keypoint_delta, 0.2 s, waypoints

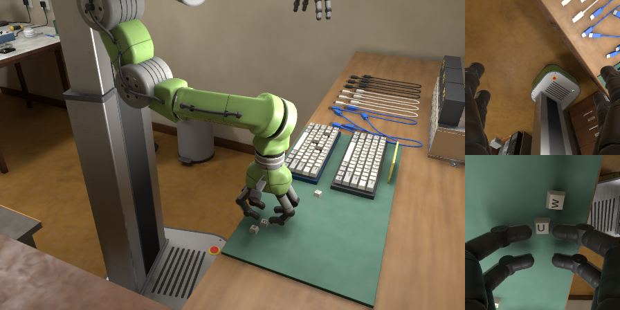R 80 561 653, 2 100 5, -93 0 38, 20, tips 18 -18 130, 18 18 131, -18 18 131, -18 -18 131. L 276 262 1386, 0 100 0, 39 0 -92, 126, tips 18 74 147, 18 -74 147, -18 -74 147, -18 74 147. Base. Camera 1378, 0 52 85, 100 0 0

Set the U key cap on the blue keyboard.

R500501500496499503504499499t500504500i500497500m500497500r500503500 B500500500
